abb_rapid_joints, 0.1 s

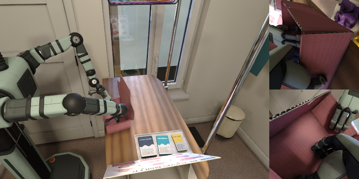R joints 94 3 32 59 -2 -41 -96, 541 -6 876, 2 -4 -100, -16 99 -4, 58, tips 12 5 104, 18 74 105, 3 76 105, -10 75 102. L joints 111 21 12 107 -21 21 -112, 521 143 893, 53 16 -83, -22 97 4, 21, tips 13 -24 103, 18 -59 105, 3 -57 105, -11 -55 102. Torso joints 808. Base. Camera 512 -703 1661, 16 78 -60, 98 -19 1
T_ROB_R: MoveAbsJ [94.5,2.7,32.3,58.5,-2.3,-41.4,-96.4], vmax, fine, tool0;
T_ROB_R: g_MoveTo 57.7;
T_ROB_R: Set_thumb [12.3,4.7,104.4];
T_ROB_R: Set_index [17.6,73.8,104.9];
T_ROB_R: Set_middle [2.6,76.3,104.9];
T_ROB_R: Set_ring [-10.4,74.7,102.0];
T_ROB_L: MoveAbsJ [111.2,20.8,11.9,107.2,-21.5,21.3,-112.3], vmax, fine, tool0;
T_ROB_L: g_MoveTo 20.8;
T_ROB_L: Set_thumb [13.2,-24.5,103.4];
T_ROB_L: Set_index [18.2,-58.5,104.8];
T_ROB_L: Set_middle [3.4,-57.3,104.6];
T_ROB_L: Set_ring [-10.7,-55.2,102.0];
Set_torso [808.3];
Set_base [0.0,0.0,0.0];

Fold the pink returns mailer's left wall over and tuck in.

T_ROB_R: MoveAbsJ [93.5,1.7,31.6,57.3,-1.4,-41.6,-96.2], vmax, fine, tool0;
T_ROB_R: g_MoveTo 61.8;
T_ROB_R: Set_thumb [12.4,5.0,104.4];
T_ROB_R: Set_index [17.6,74.0,104.9];
T_ROB_R: Set_middle [2.6,82.3,106.9];
T_ROB_R: Set_ring [-10.4,75.1,102.0];
T_ROB_L: MoveAbsJ [110.7,22.4,11.2,106.5,-24.6,20.1,-114.9], vmax, fine, tool0;
T_ROB_L: g_MoveTo 4.2;
T_ROB_L: Set_thumb [12.1,-36.5,100.4];
T_ROB_L: Set_index [17.7,-48.5,102.7];
T_ROB_L: Set_middle [3.4,-53.5,103.6];
T_ROB_L: Set_ring [-10.7,-53.7,102.0];
Set_base [0.0,0.2,0.0];
